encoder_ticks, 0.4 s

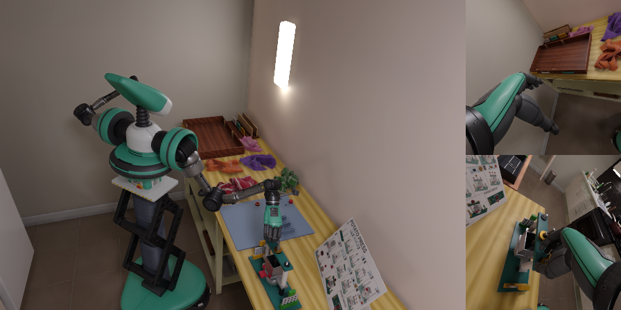R joints 10 23 79 104 -41 -107 47, 12 -704 1043, -1 1 -100, -85 -53 0, 29, tips 15 25 124, 22 69 125, 4 69 125, -12 72 121, -28 70 109. L joints 31 81 -1 129 78 -90 38, 393 314 1250, 0 0 -100, -100 0 0, 96, tips 15 12 123, 21 -106 124, 4 -106 125, -13 -107 122, -28 -104 102. Torso joints 388. Base. Camera -960 -1010 2044, 75 41 -52, 50 -87 4
2159,2311,2948,3230,1587,831,2585,29,15,25,124,22,69,125,4,69,125,-12,72,121,-28,70,109,2402,2964,2036,3511,2934,1027,2483,96,15,12,123,21,-106,124,4,-106,125,-13,-107,122,-28,-104,102,388,0,0,2048

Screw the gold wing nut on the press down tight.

2176,2321,2950,3235,1571,827,2560,28,15,25,124,21,69,125,4,68,125,-12,69,121,-28,71,109,2398,2965,2039,3512,2932,1029,2483,96,15,12,123,21,-106,124,4,-106,125,-13,-107,122,-28,-104,102,388,0,0,2048
